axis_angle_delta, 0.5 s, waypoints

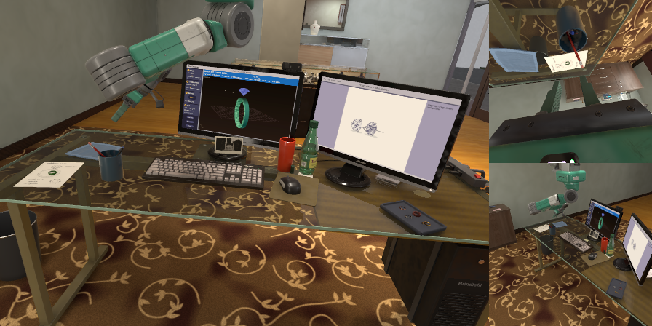R 377 -55 223, 62 18 -76, -25 97 2, 36. Base. Camera -103 968 528, 2 -92 -40, -100 -5 7

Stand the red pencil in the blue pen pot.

position: -2.4 -0.7 1.7; rotation: -0.29 0.96 0.00 20.9
base: 0.0 0.0 0.0
